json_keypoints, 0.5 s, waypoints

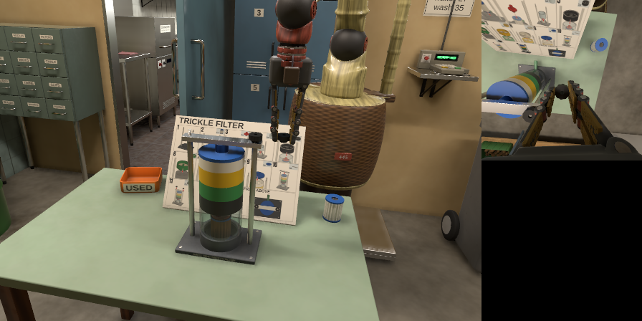R 553 -255 311, -1 0 -100, -1 100 0, 29. Camera 1337 -331 572, -92 -3 -40, -5 100 4
{"arm": {"points": [554.1, -254.5, 431.3, 553.3, -279.3, 311.5, 553.1, -230.8, 311.2]}}

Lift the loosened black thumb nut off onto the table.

{"arm": {"points": [550.1, -236.7, 312.5, 535.0, -250.8, 192.6, 564.5, -223.3, 192.4]}}
